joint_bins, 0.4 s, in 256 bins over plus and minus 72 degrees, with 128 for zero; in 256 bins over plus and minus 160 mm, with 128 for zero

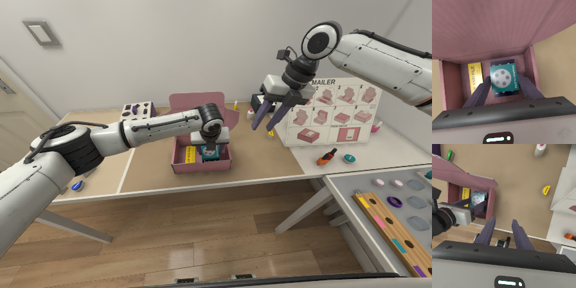R joints 91 45 -78 93 94 -89 45, 525 -184 1001, 12 21 -97, 7 -98 -20, 46. L joints 76 9 -88 80 57 -82 75, 556 -1 844, 34 2 -94, 4 -100 0, 74. Torso joints 354. Base. Head -3 47. Camera 150 -4 1323, 68 -4 -73, -5 -100 0

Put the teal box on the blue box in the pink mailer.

128 128 128 128 128 128 128 92 127 128 128 127 127 129 128 169 128 128 128 128 128 128
